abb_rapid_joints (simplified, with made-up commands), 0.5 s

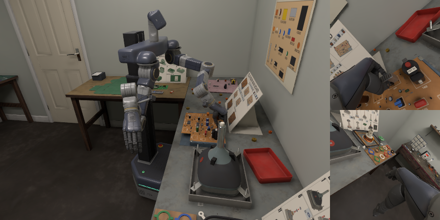R joints 96 37 -18 112 23 -109 -3, 201 -602 918, 0 0 -100, 50 -86 0, 96, tips 15 -12 123, 21 106 124, 4 106 125, -13 107 122, -28 104 102. L joints -23 78 -91 58 42 -86 96, 504 -177 816, 2 1 -100, -98 -18 -2, 5, tips 15 -34 124, 15 -62 125, 7 -45 63, -10 -43 56, -22 -42 51. Torso joints 497. Base. Camera 607 -1210 1443, -36 81 -46, 93 37 -6
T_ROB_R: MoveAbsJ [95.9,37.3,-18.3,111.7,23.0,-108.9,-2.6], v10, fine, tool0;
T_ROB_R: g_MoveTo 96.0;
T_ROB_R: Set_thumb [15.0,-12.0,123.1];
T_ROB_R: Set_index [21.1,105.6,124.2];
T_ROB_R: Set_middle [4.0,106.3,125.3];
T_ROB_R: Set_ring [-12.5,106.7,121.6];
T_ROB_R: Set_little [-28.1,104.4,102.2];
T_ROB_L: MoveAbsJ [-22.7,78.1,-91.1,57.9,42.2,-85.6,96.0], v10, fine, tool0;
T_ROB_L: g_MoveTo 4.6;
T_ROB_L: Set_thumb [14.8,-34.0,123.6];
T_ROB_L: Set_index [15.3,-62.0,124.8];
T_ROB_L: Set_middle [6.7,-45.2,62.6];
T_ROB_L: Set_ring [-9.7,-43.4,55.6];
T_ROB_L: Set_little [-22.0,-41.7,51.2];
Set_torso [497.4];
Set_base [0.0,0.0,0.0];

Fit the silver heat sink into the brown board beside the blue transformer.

T_ROB_L: MoveAbsJ [-22.7,77.6,-91.2,57.8,41.8,-85.3,96.2], v10, fine, tool0;
T_ROB_L: g_MoveTo 0.0;
T_ROB_L: Set_thumb [16.3,-53.1,116.7];
T_ROB_L: Set_index [18.4,-42.1,116.9];
T_ROB_L: Set_middle [6.7,-45.3,62.5];
T_ROB_L: Set_ring [-9.8,-43.6,55.4];
T_ROB_L: Set_little [-21.4,-40.9,51.4];
Set_base [-0.1,-0.2,0.0];
